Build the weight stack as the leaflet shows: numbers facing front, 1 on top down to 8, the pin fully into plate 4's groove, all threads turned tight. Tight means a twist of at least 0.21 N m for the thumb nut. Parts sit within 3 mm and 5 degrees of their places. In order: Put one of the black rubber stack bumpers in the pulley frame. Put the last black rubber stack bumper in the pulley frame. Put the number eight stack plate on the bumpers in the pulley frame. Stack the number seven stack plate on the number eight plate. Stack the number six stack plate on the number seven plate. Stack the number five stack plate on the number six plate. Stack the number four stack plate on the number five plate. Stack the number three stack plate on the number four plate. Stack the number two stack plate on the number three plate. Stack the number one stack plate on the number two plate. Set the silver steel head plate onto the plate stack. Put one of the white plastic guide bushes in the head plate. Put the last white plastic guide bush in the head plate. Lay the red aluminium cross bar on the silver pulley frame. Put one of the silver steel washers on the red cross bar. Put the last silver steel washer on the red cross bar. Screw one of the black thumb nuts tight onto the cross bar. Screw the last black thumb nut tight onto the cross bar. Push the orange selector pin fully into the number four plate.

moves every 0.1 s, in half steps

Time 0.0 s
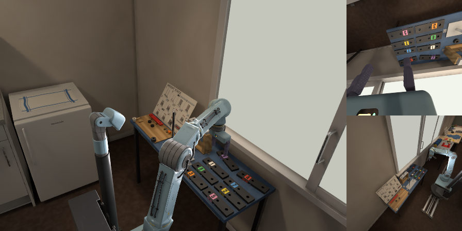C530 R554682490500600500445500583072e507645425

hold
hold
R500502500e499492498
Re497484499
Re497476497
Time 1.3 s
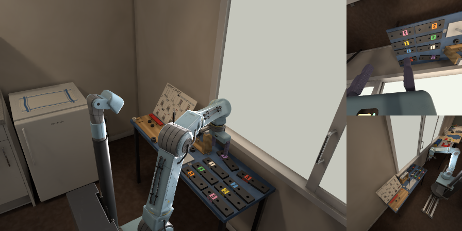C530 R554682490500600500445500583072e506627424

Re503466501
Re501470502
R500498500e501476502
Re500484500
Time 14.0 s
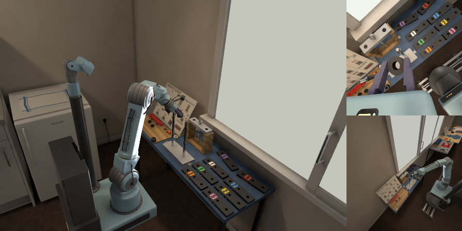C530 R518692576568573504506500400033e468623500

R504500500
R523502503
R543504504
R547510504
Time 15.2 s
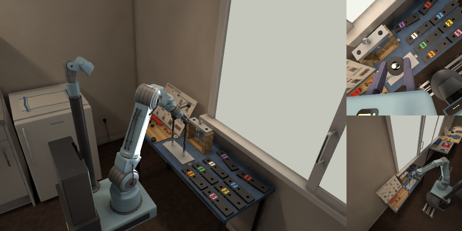C530 R528705577568573504506500400035e476627506

R499590503501500502490
R501604502
R501606502
R500606500
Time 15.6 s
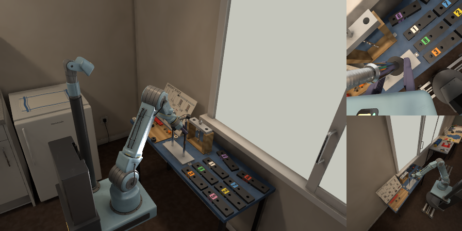C530 R528726577568573504506500400036e482633516

R498606501
R500606500
R499606498
R498606496
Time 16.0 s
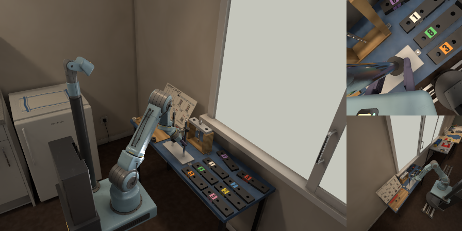C530 R528749577568574504506500400036e489645528

R498598496
R498582496
R498564496
R498544496
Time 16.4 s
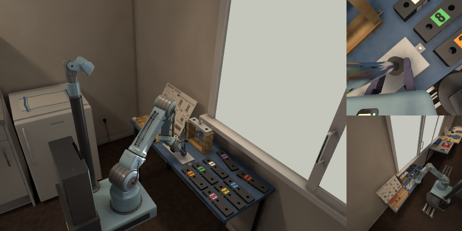C530 R528766576568573505506501400036e494656538

R498530496497500499500
R499516498
R499506498498500501500
hold
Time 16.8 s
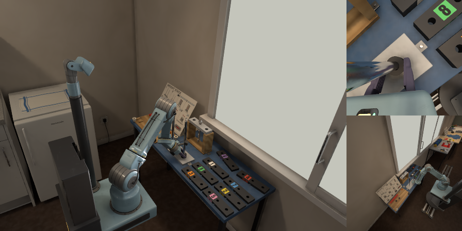C530 R528771576568573505506501400036e495660541

hold
R500498494498500501510
R498496490
R500494494
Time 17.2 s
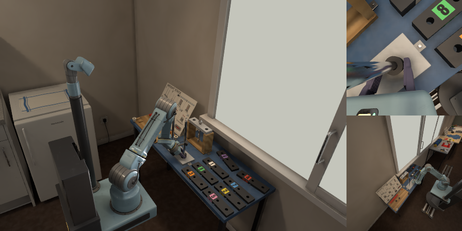C530 R528771575568573504506500400047e495659540

hold
hold
hold
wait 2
R487484499
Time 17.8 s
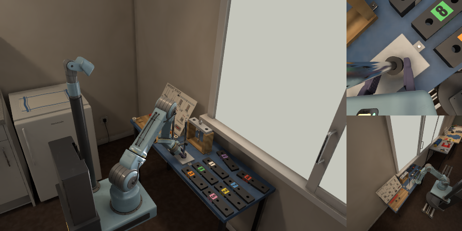C530 R528771575568573504506500400047e495659540

R470468500
R448458511500498500500
R437462526500494500500
R431480548499488503500
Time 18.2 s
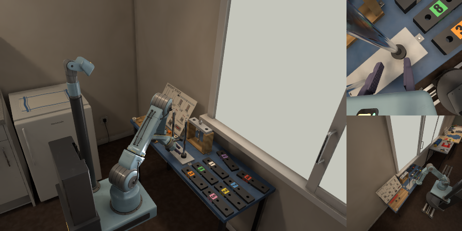C530 R518763578568573506508500400047e488653539

R431496568499486503500
R430504577499484503500e471520534
R430504577499484503500e473522533
R430506577501484502500e469522535
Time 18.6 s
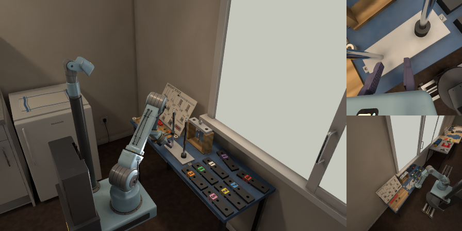C530 R505763591566574512518500402047e481655545

R428506578501484502500e467524535
R428504578499484503500
R430506577499484503500
R433506573501484502500
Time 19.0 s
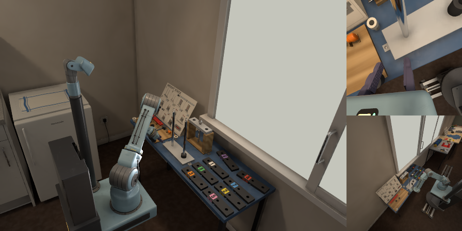C530 R487764610562576520531500405047e473661553

R438504569501484502500
R450502556499488503500
R465502536499492503500
R484502518
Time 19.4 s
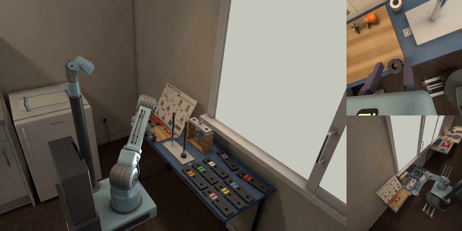C530 R477764622559577525539500408047e467666557

R494500507
hold
hold
R502514499
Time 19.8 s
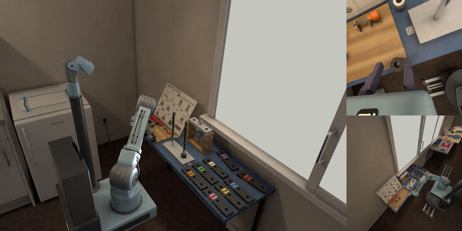C530 R476764622559577525540500408047e467666558

R502526499
R502534499e507524512
R502532499
R502532499
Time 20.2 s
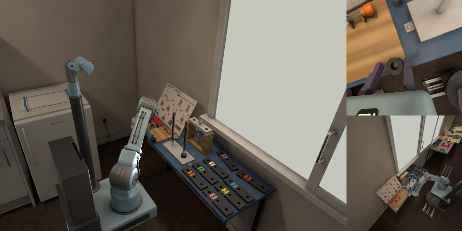C530 R476771622559577525540500408047e468671560

R498526501502500499492
R497514503
R497504508
hold
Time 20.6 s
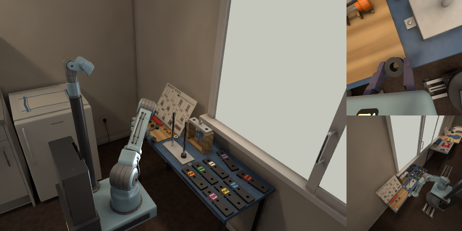C530 R476774623559576526539500408039e467673562

hold
hold
R500500500500500500491
hold
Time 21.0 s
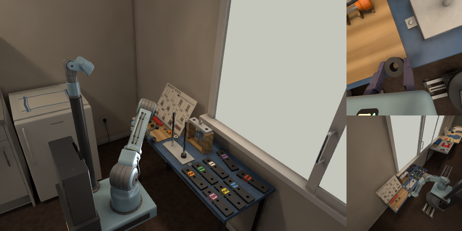C530 R476774623559576526540500408038e467673562

hold
R500500500500500500490
R500500500500500500490
R500500500500500500493
